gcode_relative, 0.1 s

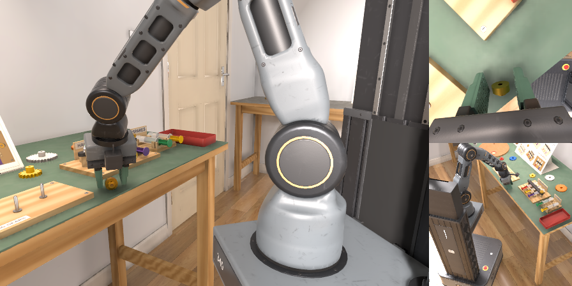R 366 -266 26, 6 -35 -93, -98 -18 0, 39. Base. Camera 325 390 259, -28 -93 -24, -96 28 1

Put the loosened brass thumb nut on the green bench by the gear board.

G91 G1 X0.0 Y-1.1 Z-0.9 A5.8 B1.1 C0.0 S38.8
